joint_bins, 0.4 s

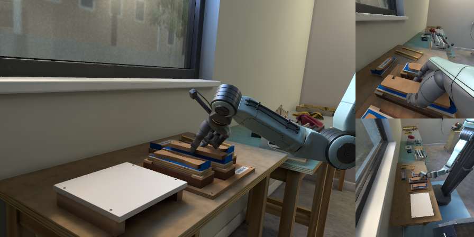R joints -31 11 104 -50 -106 118, 586 97 38, 54 -3 -84, -7 -100 0, 24, tips 19 27 149, 20 85 150, 8 54 76, -14 52 67. Torso joints 822. Base. Camera 162 986 304, 49 -85 -18, -86 -51 8

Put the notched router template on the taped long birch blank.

127 128 126 128 129 131 19 128 128 128 128 128 128 128 128 128 128 128 128 128 128 128 128
